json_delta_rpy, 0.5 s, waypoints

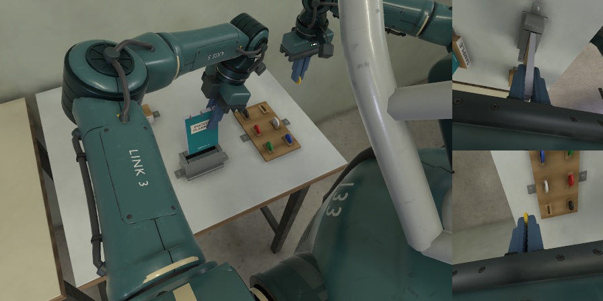R 526 -242 955, 0 2 -100, 1 100 2, 4. L 480 25 960, 1 37 -93, -100 1 -1, 10. Base. Camera 53 215 1492, 52 -28 -81, -46 -89 2

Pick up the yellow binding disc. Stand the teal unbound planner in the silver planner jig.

{"right": {"position": {"x": -0.4, "y": 0.1, "z": -0.2}, "rotation": {"roll": 0.0, "pitch": -0.1, "yaw": 0.0}, "grip": 0.00}, "left": {"position": {"x": 0.2, "y": 6.4, "z": -1.7}, "rotation": {"roll": -0.2, "pitch": 0.0, "yaw": 0.0}, "grip": 0.00}, "base": {"forward": 0.5, "left": 0.2, "turn_left": 0.0}}
